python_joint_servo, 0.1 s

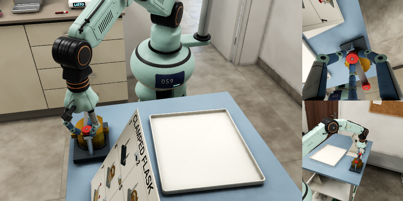R joints 37 47 60 5 67 105, 509 -390 135, 2 -1 -100, -80 -60 -1, 34, tips 0 -26 147, 21 12 147, -22 12 147. Torso joints 287. Base. Camera 1155 -324 693, -79 17 -59, 21 98 -1
arm.servo_j([0.649, 0.816, 1.042, 0.083, 1.166, 1.828])
arm.gripper.move(0.034)
arm.move_thumb(0.000, -0.026, 0.147)
arm.move_index(0.021, 0.012, 0.147)
arm.move_middle(-0.022, 0.012, 0.147)
torso.move(0.287)
base.move(0.000, 0.000, 0.000)

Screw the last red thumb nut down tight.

arm.servo_j([0.652, 0.823, 1.030, 0.093, 1.176, 1.297])
arm.gripper.move(0.035)
arm.move_thumb(0.000, -0.025, 0.147)
arm.move_index(0.021, 0.013, 0.147)
arm.move_middle(-0.023, 0.012, 0.147)
